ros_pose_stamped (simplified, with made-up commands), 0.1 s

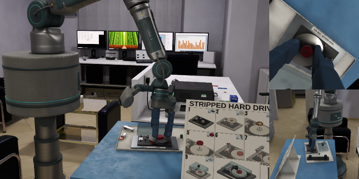R 398 -461 48, -13 -16 -98, -99 3 12, 34. Base. Camera -6 -1391 450, 31 92 -22, 95 -32 1
pose: {position: {x: 0.3984, y: -0.4608, z: 0.0480}, orientation: {x: 0.696, y: -0.711, z: 0.015, w: 0.103}}
gripper: {position: 0.0344}
base: {forward: 0.0000, left: 0.0000, turn_left: 0.000}

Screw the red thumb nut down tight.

pose: {position: {x: 0.3988, y: -0.4616, z: 0.0460}, orientation: {x: 0.696, y: -0.710, z: 0.016, w: 0.104}}
